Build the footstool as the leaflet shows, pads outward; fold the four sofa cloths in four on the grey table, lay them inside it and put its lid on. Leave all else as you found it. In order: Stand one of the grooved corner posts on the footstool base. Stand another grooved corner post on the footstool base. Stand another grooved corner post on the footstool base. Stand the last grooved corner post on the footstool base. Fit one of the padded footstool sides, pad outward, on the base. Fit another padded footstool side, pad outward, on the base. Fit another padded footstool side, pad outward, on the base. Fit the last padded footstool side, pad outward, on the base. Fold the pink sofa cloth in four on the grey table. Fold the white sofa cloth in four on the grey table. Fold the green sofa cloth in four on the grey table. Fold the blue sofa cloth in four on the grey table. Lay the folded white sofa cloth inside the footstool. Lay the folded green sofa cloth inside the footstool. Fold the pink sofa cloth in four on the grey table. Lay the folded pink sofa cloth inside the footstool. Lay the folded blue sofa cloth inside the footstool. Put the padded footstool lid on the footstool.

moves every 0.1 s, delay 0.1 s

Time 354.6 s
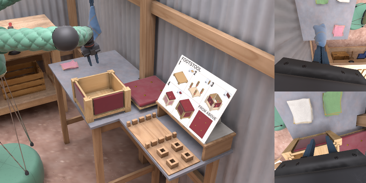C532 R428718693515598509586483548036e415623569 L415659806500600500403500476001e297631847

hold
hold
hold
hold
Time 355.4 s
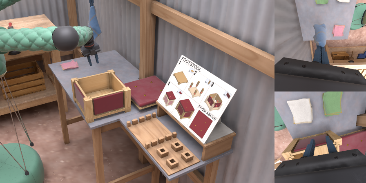C532 R428718693515598509586483548036e415623569 L415659806500600500403500476001e297631847

hold
R497498502500502500500 L499498501500504500500
R496498504501503501500 L499498501500509500500
R495497507503505501500 L498499500500515500500
R495497509505507501500 L498499500500520500500
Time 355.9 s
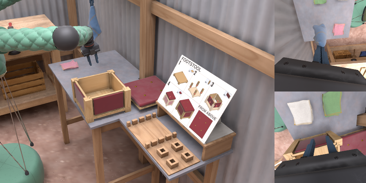C532 R428718695514598510588483544036e415623569 L415659806500600500401500489001e297631846

R493497511506509501500 L498498500500527500500
R492496512507510501503 L498498500500533500500
R492495513507510502500 L498499501500536499500
R492495513507510502500 L498499501499538499500
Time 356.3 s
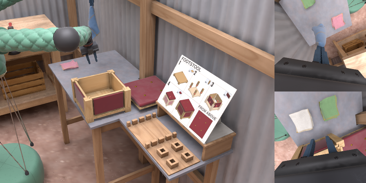C532 R425717700514597517594481529039e415625570 L415659806500600500406500534001e298632846

R492496514507510502500 L498499500499537500500
R492496514507511501500 L499499500500538500500
R492496513507511501500 L499499500500538500500e508503496
R492496513507510502500 L498498500500538500500e502489497
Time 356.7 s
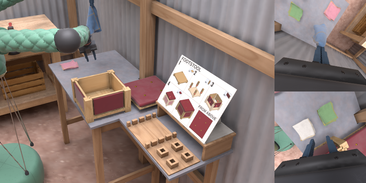C532 R422716706515596525597481512039e416626571 L415659806499600500438500579001e298633846

R492495514507510502500 L498498500500538500500
R492495513507510502503 L498497501500537499500e505497497
R492496513507511502500 L498500500500539500500
R492496514507511501500 L498499501500538500500
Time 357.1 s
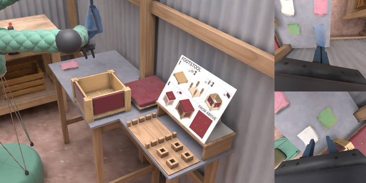C532 R420715711517593532599484494039e417628572 L415659806500600500491500600001e297630846

R492495514507510501500e505504511 L498499500499537500500
R492496513507510502500e504502510 L498498501499537500500
R493496513507510502500e505506510 L498498500500538499500
R493495513507510502500e505507511 L498498500500538499500
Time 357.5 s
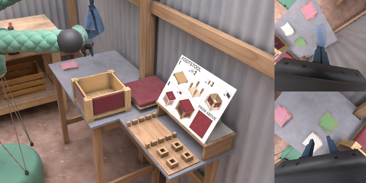C532 R417714717520590539597488478042e418629575 L415659806500600500546500589001e297632846

R493495512507511501500 L499497500500538500500
R492496512507511501500 L498500500500538500500
R492495513507510502503 L499499500500538500500
R493496513507510502500 L498499500500537500500e507504497
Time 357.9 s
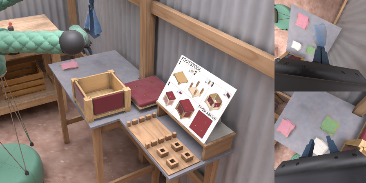C532 R414712722524586544592493462045e420632577 L415659806500600500586500551001e298633846

R493496515508509501500 L498499500500538500500
R492496516508508500500 L498498500500538500500
R491497519508504500500 L498499500500539500500e507498496
R491496523509500499500 L499498500500539500500e504488496
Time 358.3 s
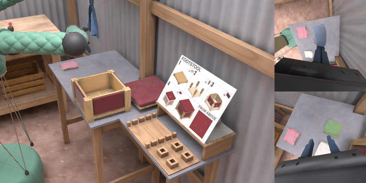C532 R412711729529581551587500451045e422636582 L415659806500600500600500497001e298632846

R490497526510497497500 L498498500499538500500
R489497528511495496500e506515518 L498498500499537500500e506500497
R489498529511494496500 L499499500500538500500
R490497529510494496503 L499498500500537500500
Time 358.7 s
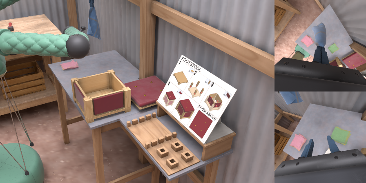C532 R408710741529571564590502457045e424642587 L415659806500600500583500444001e297630846

R489497530511493496500 L498499499500538500500
R490497529511493496500 L498499500500538500500
R490497528511494496500e504523518 L499498500500537499500e507505497
R489497528511494496500e503523520 L499498499500535499500
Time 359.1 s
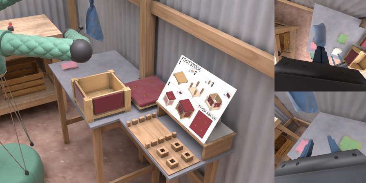C532 R404710754526559577594503466048e426651594 L415659806500600500540500409001e297631847

R488497529511493496500 L498498499500530500500
R488497529511493496500 L498498499500525500500
R490498528511494496500 L499499500500518500500
R490497528511494496500e500532519 L499498500500512500500
